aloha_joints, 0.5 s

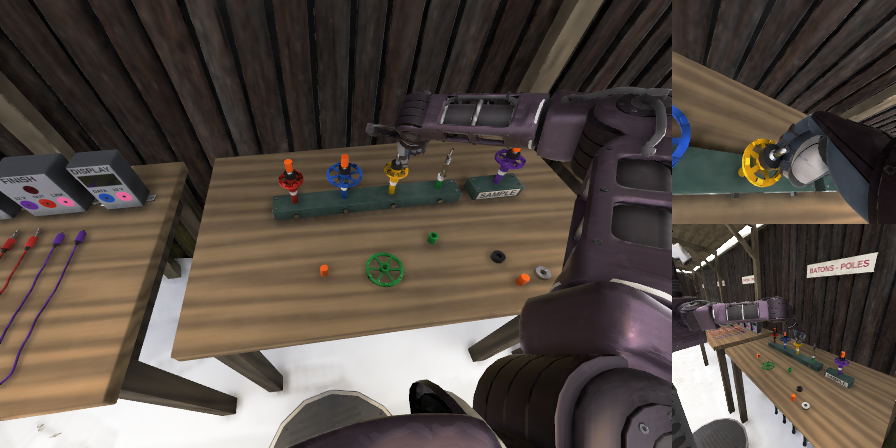R joints 103 58 -118 94 57 -66 87, 563 -351 136, 1 0 -100, 78 -63 0, 1, tips 5 34 101, 19 52 105, 5 42 101, -8 36 47, -18 35 43. Torso joints 698. Base. Camera 121 -32 563, 58 -20 -79, -33 -95 -1
[1.803, 1.007, -2.063, 1.641, 0.991, -1.150, 1.523, 0.01, 0.005, 0.034, 0.101, 0.019, 0.052, 0.105, 0.005, 0.042, 0.101, -0.008, 0.036, 0.047, -0.018, 0.035, 0.043, 0.698, 0.000, 0.000, 0.000]

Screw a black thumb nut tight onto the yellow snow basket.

[1.821, 0.874, -2.105, 1.559, 1.077, -1.330, 1.815, 0.00, 0.015, 0.053, 0.092, 0.018, 0.035, 0.099, 0.004, 0.033, 0.098, -0.008, 0.035, 0.047, -0.018, 0.034, 0.043, 0.698, 0.000, 0.000, 0.000]
